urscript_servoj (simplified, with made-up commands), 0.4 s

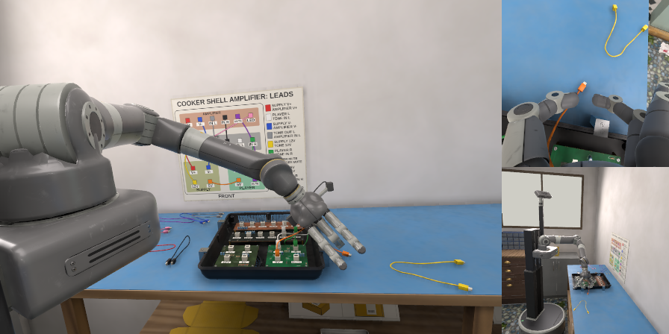R joints -40 88 -66 106 -73 -33 -94, 629 -248 51, 26 -55 -79, -85 -52 8, 21, tips 0 -23 158, 30 123 158, 0 21 160, -30 122 159. Torso joints 889. Base. Camera -128 -424 437, 85 50 -19, 49 -87 -8
servoj([-0.6950, 1.5426, -1.1505, 1.8511, -1.2764, -0.5798, -1.6375])
rq_move(220)
set_thumb([0.000, -0.023, 0.158])
set_index([0.030, 0.123, 0.158])
set_middle([0.000, 0.021, 0.160])
set_ring([-0.030, 0.122, 0.159])
set_torso([0.889])
set_base([0.000, 0.000, 0.0000])

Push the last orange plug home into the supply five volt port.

servoj([-0.7036, 1.5750, -1.1491, 1.8621, -1.1702, -0.5881, -1.7185])
set_index([0.030, 0.125, 0.156])
set_ring([-0.030, 0.126, 0.156])
set_base([0.000, 0.000, 0.0002])
